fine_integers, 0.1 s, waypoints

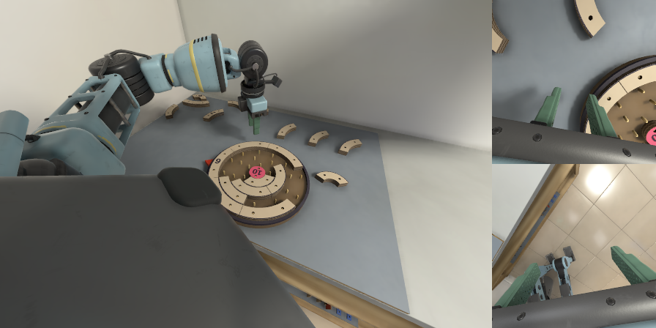R 376 -328 181, 0 0 -100, -17 -99 0, 110. L 528 431 75, 9 1 -100, -36 -93 -4, 40. Base. Head 52 47. Camera 205 63 406, 42 54 -73, 79 -62 0
37637,-32755,18078,-31289,2651,-36,11000,52756,43055,7548,-30577,5702,-1269,4013,0,0,0,9079,8191

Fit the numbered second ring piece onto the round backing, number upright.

37656,-32682,18082,-31290,2649,-30,11000,56579,47007,7545,-30790,3536,-1715,4013,-1,-8,-1,8965,8157
